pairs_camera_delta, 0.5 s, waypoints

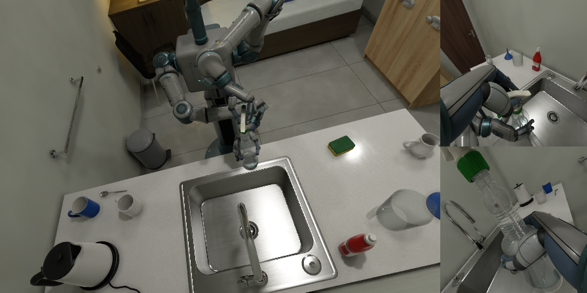R 117 33 925, 27 93 -25, -96 26 -5, 54, tips 16 13 121, 21 84 123, 4 79 123, -13 94 121, -29 89 104. L 79 -89 778, 7 88 47, -97 -4 22, 11, tips 16 -36 121, 21 -62 123, 3 -63 123, -13 -56 119, -27 -60 107. Camera 961, -17 -52 -84

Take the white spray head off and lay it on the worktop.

R: position x=+1 y=+0 z=+0 rotation rx=+0.2 ry=-0.2 rz=+0.0 grip=-15 thumb thumb_x=-4 thumb_y=+34 thumb_z=-8 index index_x=-1 index_y=-13 index_z=+0 middle middle_x=+0 middle_y=-8 middle_z=-2 little little_x=+6 little_y=-9 little_z=+2 | L: position x=+0 y=-3 z=-5 rotation rx=+0.1 ry=+0.0 rz=+0.2 grip=-11 thumb thumb_x=+5 thumb_y=-38 thumb_z=-24 index index_x=-2 index_y=+26 index_z=-10 middle middle_x=+2 middle_y=+17 middle_z=-7 ring ring_x=+0 ring_y=+3 ring_z=-1 little little_x=+0 little_y=+0 little_z=+0
